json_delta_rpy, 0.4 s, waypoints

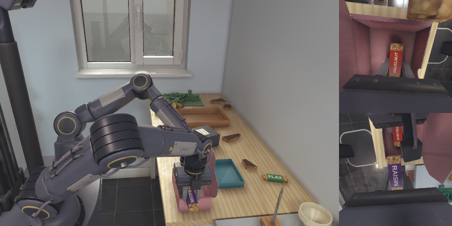R 495 -152 116, 0 8 -100, 100 -5 0, 34. L 520 -19 20, -2 -11 -99, -100 6 1, 34. Base. Camera 287 -776 736, 18 89 -42, 98 -18 3

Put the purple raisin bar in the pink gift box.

{"right": {"position": {"x": -0.2, "y": 0.4, "z": -0.3}, "rotation": {"roll": 0.5, "pitch": -0.2, "yaw": 0.0}, "grip": 0.29}, "left": {"position": {"x": 0.0, "y": -0.3, "z": 0.3}, "rotation": {"roll": 0.0, "pitch": -0.1, "yaw": 0.0}, "grip": 0.42}}
